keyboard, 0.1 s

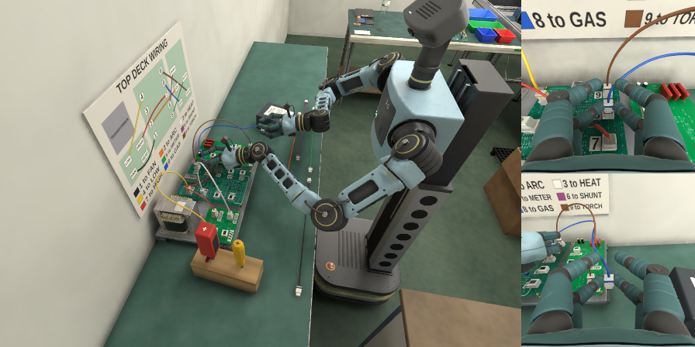R 7 689 896, -95 26 19, 20 3 98, 17, tips 19 -17 131, 19 16 131, -19 13 130, -19 -11 131. L -199 730 751, -92 34 20, 21 2 98, 16, tips 19 16 131, 19 -16 130, -19 -11 130, -19 13 131. Base. Camera 822, 0 73 68, 100 0 0

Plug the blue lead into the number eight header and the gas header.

R> x1 L> d1 f1
